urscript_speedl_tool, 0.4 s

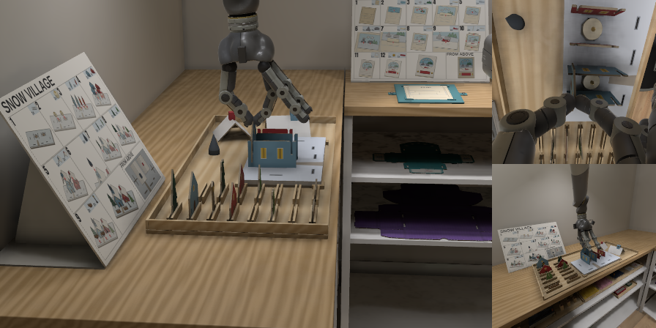R 4 407 1587, 8 100 -1, 99 -8 -12, 0, tips 0 -10 175, 30 109 170, 0 9 178, -30 106 171. Base. Camera 531, -1 31 95, 100 2 0

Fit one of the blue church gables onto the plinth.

speedl(in_tool([-0.001, -0.003, 0.029, 0.00, 0.00, 0.00]), a=5)
rq_move(255)
set_thumb([0.000, 0.000, 0.000])
set_index([0.000, 0.000, 0.000])
set_middle([0.000, 0.000, 0.000])
set_ring([0.000, 0.000, 0.000])
set_base([0.000, 0.000, 0.000])
